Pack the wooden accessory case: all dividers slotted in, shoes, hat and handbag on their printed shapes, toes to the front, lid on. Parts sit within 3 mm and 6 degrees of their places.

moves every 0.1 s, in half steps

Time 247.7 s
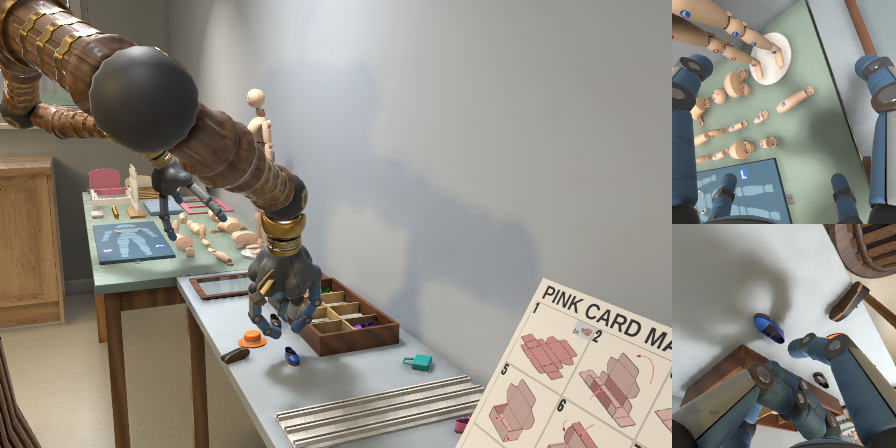C512 R478609529498595532456471585000t500535614i520500678m500492639r481500679e451502415 L404579683538578550570510430195t500610679i610500679m500390679r390500679e282511689

R499506497
R503516495500502500500
R504524493500504500500t500499506
R504528493500504500500
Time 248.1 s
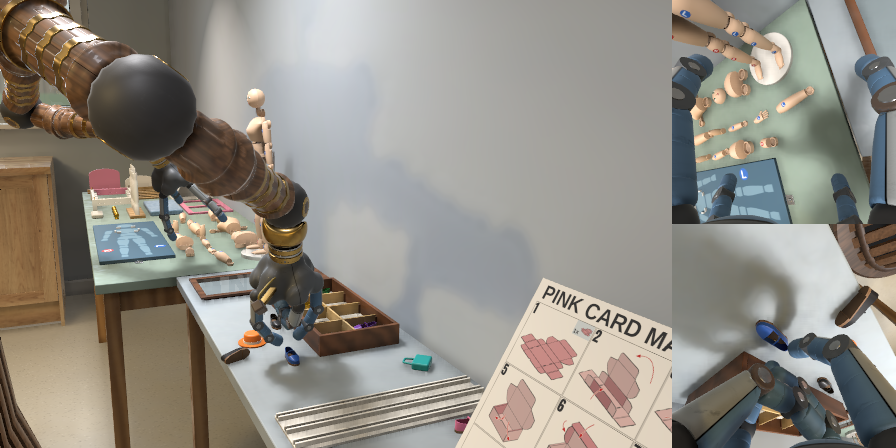C512 R478612529498595532458471586000t500535615i520500678m500493640r481500679e450504415 L404579683538578550570510430195t500610679i610500679m500390679r390500679e282511689

R502526497
R499522502
R498514503t500500507
R498508503
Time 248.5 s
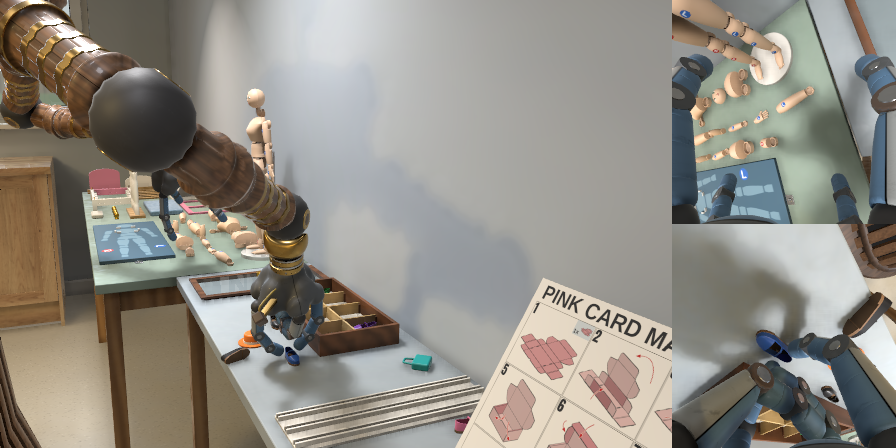C512 R479617529498595532459471586000t500535615i520500678m500492639r481500679e450507417 L404579683538578550570510430195t500610679i610500679m500390679r390500679e282511689

R499504502
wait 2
Rt500499505
Ri493500499r507500499
Ri484500491r516500491
